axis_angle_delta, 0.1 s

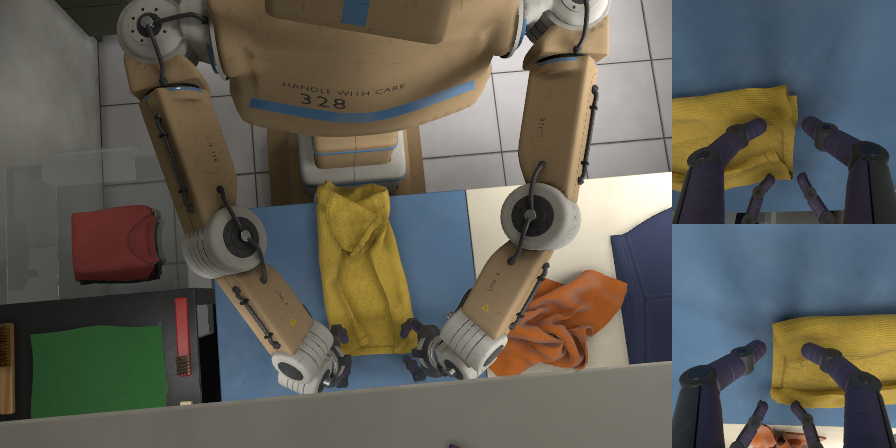R 511 -59 849, -1 29 -96, -100 -2 1, 32, tips 0 -25 146, 0 24 146. L 510 63 852, 0 -29 -96, 100 2 0, 32, tips 0 25 146, 0 -24 147. Base. Camera 395 -70 1972, -12 1 -99, 8 100 0

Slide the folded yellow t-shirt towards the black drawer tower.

right position: -0.1 0.0 -0.4; gripper: 3.6; thumb: 0.0 -0.3 0.0; index: 0.0 0.3 0.0
left position: -0.1 0.1 -0.4; rotation: 0.00 0.13 -0.99 0.5; gripper: 3.6; thumb: 0.0 0.3 0.0; index: 0.0 -0.3 0.0
base: 0.0 0.0 0.0
